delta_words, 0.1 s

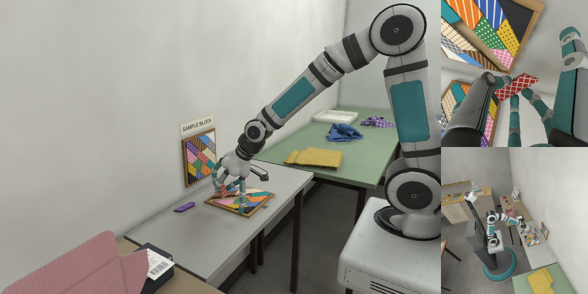R -8 448 905, -45 85 27, -86 -34 -38, 27, tips 0 -21 147, 104 -34 136, 12 18 147, -13 18 147, -105 -34 136. Base. Camera 542, -1 32 95, 100 4 0

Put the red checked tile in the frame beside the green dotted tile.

R right 15 down 5 away 18 tipnear 10 cw 21 tipleft 4 close 15t500504498i500500500m499498499r501498499l500500500 B500500500
